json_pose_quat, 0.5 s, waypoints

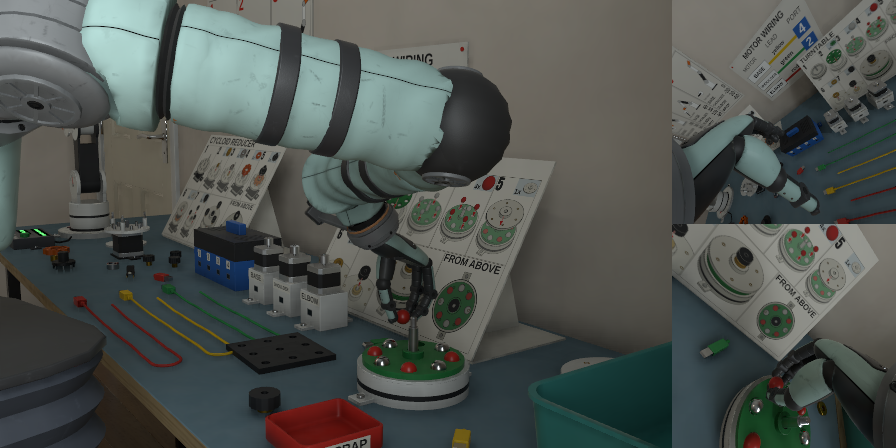R 545 -208 80, -1 1 -100, 91 -42 -1, 13, tips 13 25 105, 20 50 105, 5 50 105. L 479 292 365, -1 0 -100, -100 0 1, 81, tips 13 10 103, 18 -89 104, 3 -90 105. Base. Camera -202 -724 339, 76 64 -16, 64 -76 0
{"right": {"position": [0.545, -0.208, 0.080], "rotation": [0.004, -0.844, -0.537, 0.001], "gripper": 0.013, "thumb": [0.013, 0.025, 0.105], "index": [0.020, 0.050, 0.105], "middle": [0.005, 0.050, 0.105]}, "left": {"position": [0.479, 0.292, 0.365], "rotation": [0.003, 0.707, -0.707, -0.001], "gripper": 0.081, "thumb": [0.013, 0.010, 0.103], "index": [0.018, -0.089, 0.104], "middle": [0.003, -0.090, 0.105]}, "base": [0.000, 0.000, 0.000]}

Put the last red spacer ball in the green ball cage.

{"right": {"position": [0.552, -0.225, 0.053], "rotation": [0.000, -0.860, -0.511, 0.001], "gripper": 0.000, "thumb": [0.014, 0.033, 0.103], "index": [0.019, 0.045, 0.104], "middle": [0.005, 0.047, 0.104]}}
